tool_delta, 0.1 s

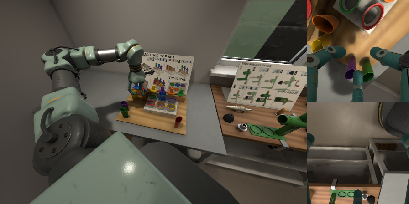R 503 334 -129, 0 100 0, -75 0 66, 142, tips 0 -82 147, 71 41 147, -71 41 147. L -88 418 473, 1 100 1, 79 0 -61, 46, tips 0 31 146, 27 -16 147, -26 -15 146. Base. Head 41 47. Camera 591, 0 74 68, 100 0 0

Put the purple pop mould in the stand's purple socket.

R500500500500500500500 L450458511500499496499t500500500i500500500m501500500 B500500500
